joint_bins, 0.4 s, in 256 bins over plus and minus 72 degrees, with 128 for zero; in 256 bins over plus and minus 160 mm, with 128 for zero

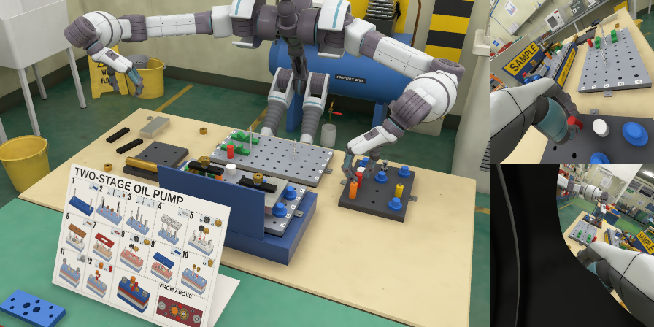R joints 115 69 -63 85 123 -100 -62, 671 -461 155, -15 0 -99, 4 100 0, 74, tips 22 11 154, 34 105 155, 9 105 155. L joints 109 63 -64 82 107 -73 -45, 803 424 66, 0 0 -100, -50 86 0, 16, tips 21 -37 153, 34 -73 155, 9 -74 155. Torso joints 288. Base. Camera 2013 506 877, -78 -29 -55, -35 94 -1

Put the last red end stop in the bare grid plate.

128 128 128 128 128 128 128 159 128 128 128 128 128 128 128 128 128 128 128 128 128 128 128 128 0 129 120 126 127 129 127 128 131 127 128 128 128 128
